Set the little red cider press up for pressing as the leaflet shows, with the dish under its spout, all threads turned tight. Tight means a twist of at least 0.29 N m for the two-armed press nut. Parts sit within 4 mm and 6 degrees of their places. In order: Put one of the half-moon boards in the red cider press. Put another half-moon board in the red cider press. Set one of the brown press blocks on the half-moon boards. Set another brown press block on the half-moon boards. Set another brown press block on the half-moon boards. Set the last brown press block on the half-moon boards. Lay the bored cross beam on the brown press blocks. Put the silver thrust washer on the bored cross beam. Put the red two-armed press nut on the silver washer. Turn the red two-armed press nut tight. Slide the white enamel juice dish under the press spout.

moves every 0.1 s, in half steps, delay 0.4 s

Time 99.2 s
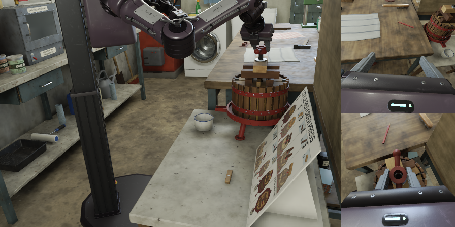C524 R586571555537574556584500445039e501540477 L525563692572557461453500412110e417473700

R499498499
hold
hold
hold
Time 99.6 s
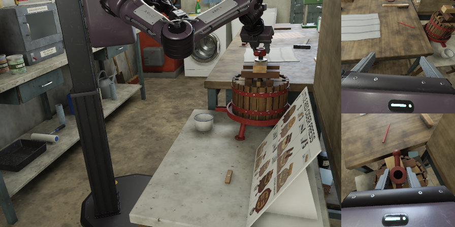C524 R585573555536574556584500446039e501540477 L525563693572557461453500412110e417473700

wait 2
R500498497500510500500
R500498497500522500500
R502498496501536499500
R502498496500548500500
R503498494500552500500
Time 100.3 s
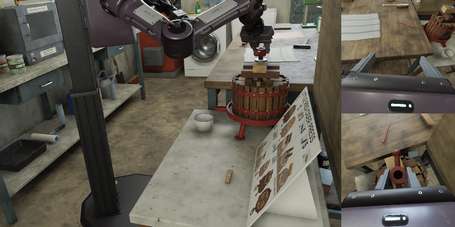C524 R585573555537574556584500445039e501540477 L525563692572557461453500412110e418473700

R503498494500554500500
R503498494500554500500
R500498494500550500500
R500498494501538499500
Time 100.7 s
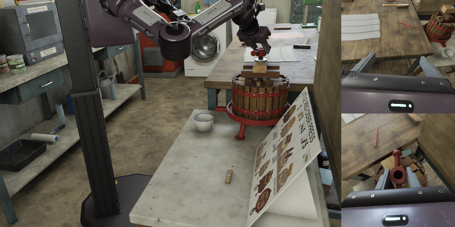C524 R586573555550574545567500426039e499542476 L525563693572557461453500412110e417473700

R500498497500524500514
R500498497500512500500
hold
hold
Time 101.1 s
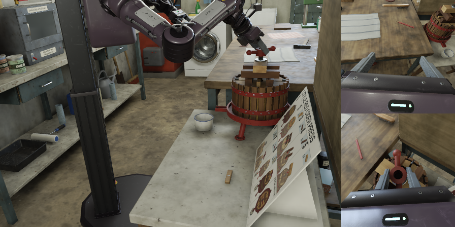C524 R586573554563574521532500405039e502544480 L525563693572557461453500412110e418473700

R497498500
R490484498
R485466498500500500460e513474496
R476458500500496503460e517456490
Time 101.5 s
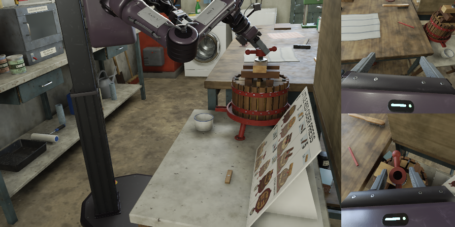C524 R587572553566574514520500402053e504545483 L525563692572557461453500412110e418473700

R470462506500490506460e516460494
R468480527497480511500e521464505
R472498547494472517500e530458516
R495514551494472517460e533462524
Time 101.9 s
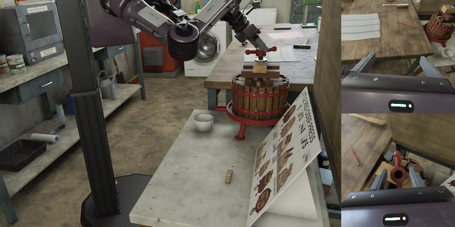C524 R585569554565574514521500402053e505542483 L525563692572557461453500412110e418473700

R522524542494474514472e530468527
R541530525497484508500e523472522
R549532504e514478512
R543524491e507492507
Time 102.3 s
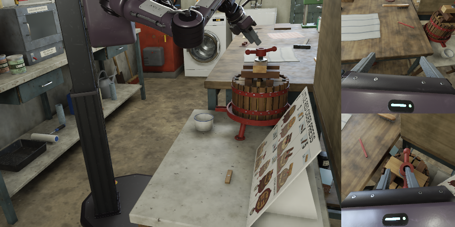C524 R579564560557580521534500406028e510533483 L525563692572557461453500412110e418473700

R530510486e503498503
R513504491
R503500494
hold
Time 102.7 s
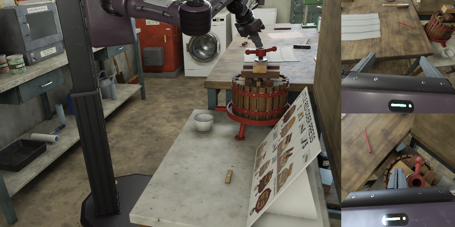C524 R586570566548584524545500411001e515527487 L525564693572557461453500412110e417473700

hold
hold
hold
hold
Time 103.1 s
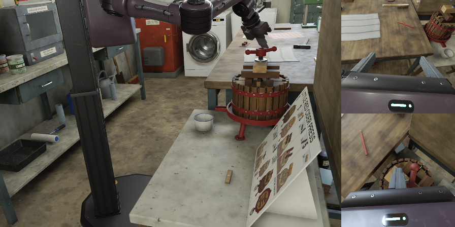C524 R592573564549584525545500411000e515526488 L525563692572557461453500412110e417473700

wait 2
R509500483
R521500470
R524498449
R517498433
R497498422
R471500426
